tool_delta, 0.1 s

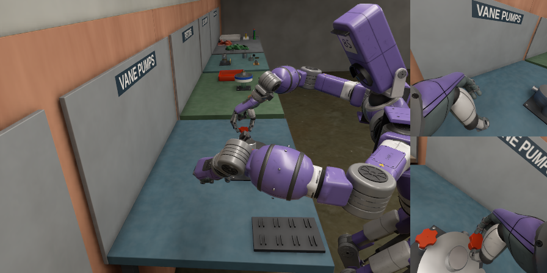R 132 528 1208, 0 100 0, -99 0 12, 34, tips 15 23 124, 24 72 126, 6 71 125, -10 42 56. L 2 505 799, 23 82 53, 92 0 -40, 53, tips 15 -13 124, 24 -81 126, 6 -81 125, -10 -40 66. Base. Camera 698, -3 42 91, 100 6 0

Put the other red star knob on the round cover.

R450483496500500486485t502520495i499490498m500490497r500499501 L500500500500500500501t500500500i500500500m500500500r500500499 B500500500
